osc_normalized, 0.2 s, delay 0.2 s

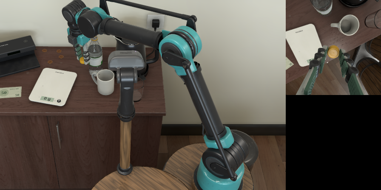R 202 691 227, 9 0 -100, 3 -100 0, 30. Camera -731 -391 1516, 54 43 -73, 66 -75 4

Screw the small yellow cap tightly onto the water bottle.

[0.223, 0.089, 0.086, 0.009, -0.033, 0.323, 1.00]
